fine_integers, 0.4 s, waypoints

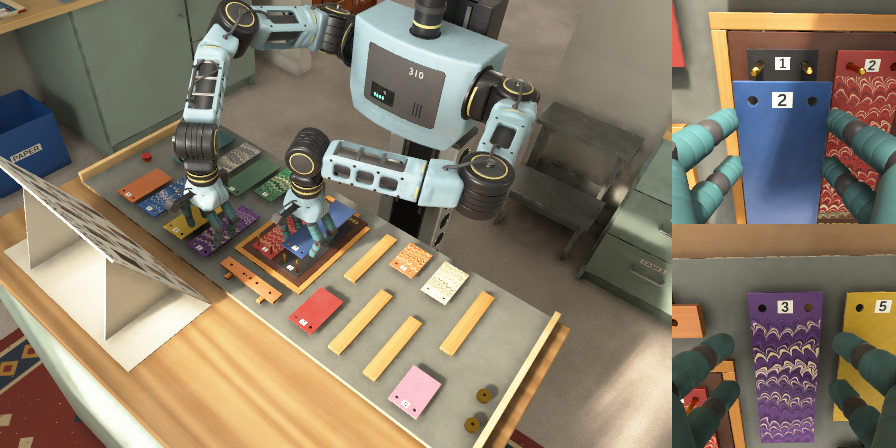R 581 -138 60, 0 0 -100, 0 -100 0, 63, tips 19 -40 131, 19 40 131, -19 40 131, -19 -40 131. L 480 37 71, 0 0 -100, 1 -100 0, 53, tips 19 33 131, 19 -36 131, -19 -36 131, -19 33 131. Base. Camera 1044 506 862, -57 -40 -71, -63 78 6
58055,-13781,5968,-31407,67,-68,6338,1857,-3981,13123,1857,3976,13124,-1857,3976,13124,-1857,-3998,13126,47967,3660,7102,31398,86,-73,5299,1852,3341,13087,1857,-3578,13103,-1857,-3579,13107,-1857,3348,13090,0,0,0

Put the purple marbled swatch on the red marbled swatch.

58256,-13939,3594,-31406,-70,-52,6363,1857,-3988,13135,1857,3989,13158,-1857,3989,13157,-1857,-4006,13158,49284,3740,6859,31385,89,-60,3827,1852,2475,12940,1857,-2157,12928,-1857,-2264,12945,-1857,2080,12836,-7,-5,-2
